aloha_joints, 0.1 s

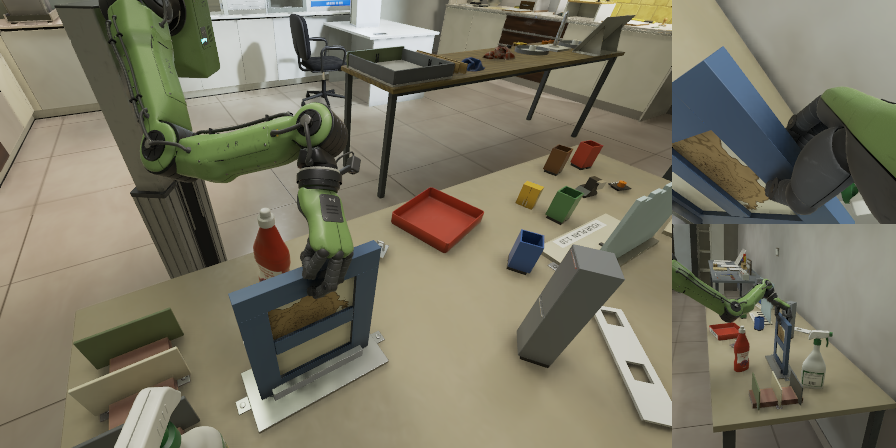R joints 28 46 79 -97 31, 472 -600 1146, -35 -22 -91, 53 -85 0, 15, tips 16 30 124, 25 60 125, 8 61 125, -10 41 59. Torso joints 905. Base. Camera 525 -919 1517, -5 78 -63, 100 7 1
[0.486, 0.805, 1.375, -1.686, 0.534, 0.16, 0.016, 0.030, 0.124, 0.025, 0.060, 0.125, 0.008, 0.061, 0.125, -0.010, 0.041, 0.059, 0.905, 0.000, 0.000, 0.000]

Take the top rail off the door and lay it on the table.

[0.493, 0.813, 1.398, -1.713, 0.527, 0.01, 0.019, 0.062, 0.109, 0.021, 0.042, 0.118, 0.005, 0.044, 0.117, -0.010, 0.042, 0.057, 0.905, 0.000, 0.000, 0.000]
